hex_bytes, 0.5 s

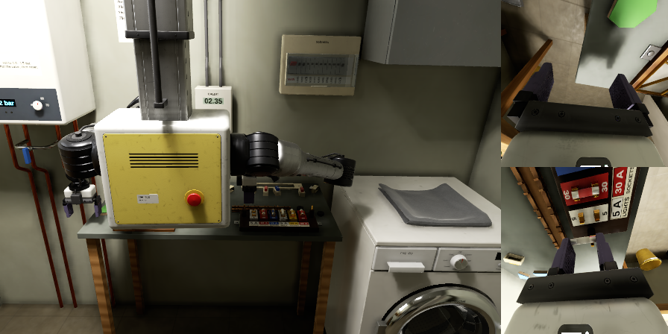R 7 600 1182, 0 100 0, 2 0 -100, 37. L -612 643 1120, 0 100 0, 100 0 6, 94. Base. Camera 698, 1 37 93, 100 -2 0

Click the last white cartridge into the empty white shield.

87286B998800800800B46800800800800800800000800800800
